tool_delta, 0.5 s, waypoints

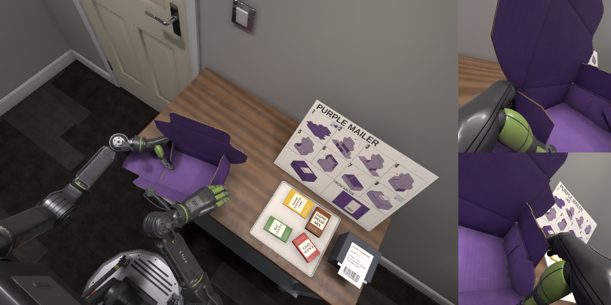R -5 871 227, 32 93 17, 73 -36 58, 96, tips 15 -11 123, 21 106 124, 4 104 125, -13 105 122, -28 103 103. L -119 934 407, 75 44 -49, -63 29 -72, 89, tips 19 4 124, 20 -96 127, 4 -104 125, -13 -105 121, -28 -103 103. Base. Camera 1810, 6 91 42, 100 -7 0

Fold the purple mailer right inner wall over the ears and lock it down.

R491503509480516471499t500504501i500499500m500496500r500496500l500497502 L498501501501498502502t492501499i501499499m500500500r500500500l499499500 B500500500
